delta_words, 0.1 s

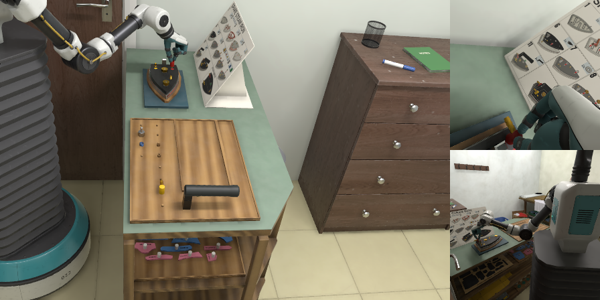R -92 887 1698, 0 100 0, 69 0 72, 0, tips 15 37 125, 16 56 125, 6 44 75, -10 40 66, -22 39 60. Base. Camera 979, 8 61 79, 99 -13 0

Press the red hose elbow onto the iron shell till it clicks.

R left 1 down 9 near 1 cw 3t500501500i500500500m500500499r500500500l500500500 B500500500
